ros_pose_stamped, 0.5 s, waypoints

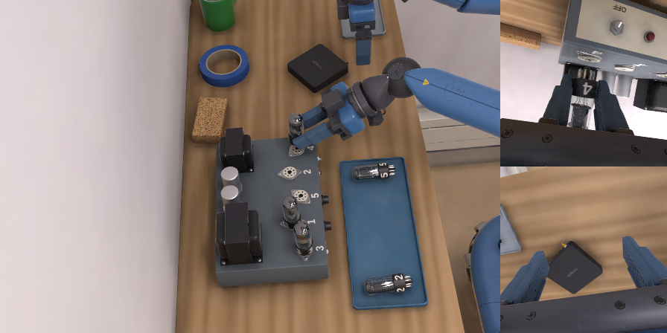R 507 -289 117, 0 0 -100, 0 100 0, 94. L 650 -64 103, 88 13 -45, -14 99 -1, 31. Camera 635 886 1217, 8 -62 -78, -99 2 -11
right_pose: {position: {x: 0.5074, y: -0.2892, z: 0.1172}, orientation: {x: 0.000, y: -1.000, z: 0.000, w: 0.000}}
right_gripper: {position: 0.0940}
left_pose: {position: {x: 0.6498, y: -0.0637, z: 0.1029}, orientation: {x: -0.063, y: 0.849, z: 0.036, w: 0.523}}
left_gripper: {position: 0.0305}

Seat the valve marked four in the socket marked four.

right_pose: {position: {x: 0.5076, y: -0.2892, z: 0.1169}, orientation: {x: 0.000, y: -1.000, z: 0.000, w: 0.000}}
left_pose: {position: {x: 0.6499, y: -0.0633, z: 0.0910}, orientation: {x: -0.063, y: 0.850, z: 0.036, w: 0.522}}
left_gripper: {position: 0.0001}
